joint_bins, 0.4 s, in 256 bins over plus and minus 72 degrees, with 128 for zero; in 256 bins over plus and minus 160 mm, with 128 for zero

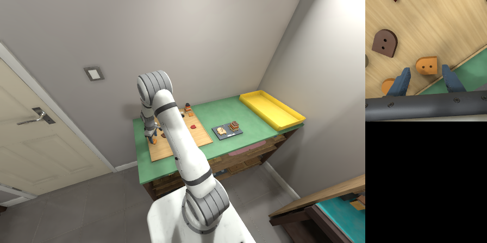R joints -9 45 104 0 31 139, 588 79 852, 0 0 -100, -76 65 0, 58. Torso joints 544. Base. Head -25 45. Camera -2 116 1578, 64 -30 -71, -42 -91 0

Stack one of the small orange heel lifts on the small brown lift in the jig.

127 130 127 128 127 129 134 128 128 128 128 128 128
